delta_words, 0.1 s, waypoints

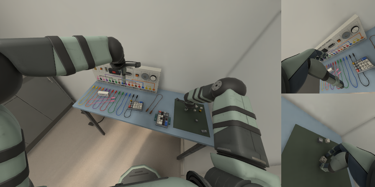R 392 665 443, -1 100 1, 80 0 60, 15, tips 12 20 105, 12 59 105, 5 37 62, -8 34 55. L -93 323 428, 0 100 0, 13 0 -99, 81, tips 13 10 103, 18 -89 104, 3 -89 105, -11 -90 102. Base. Camera 684, 0 73 68, 100 0 0

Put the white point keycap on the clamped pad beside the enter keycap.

R right 0 close 2t500503500i500498500m500500500r500500500 L right 0 tipaway 0 B500500500
